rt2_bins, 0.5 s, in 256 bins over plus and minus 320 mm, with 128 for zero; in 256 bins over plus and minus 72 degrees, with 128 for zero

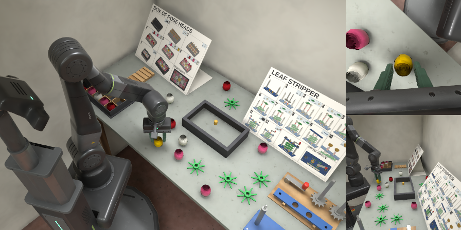R 228 -241 55, 0 0 -100, -26 97 0, 40. Base. Camera -513 -497 1151, 62 16 -77, 25 -97 0

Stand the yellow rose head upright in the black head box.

0 138 142 150 128 128 128 173 128 128 128
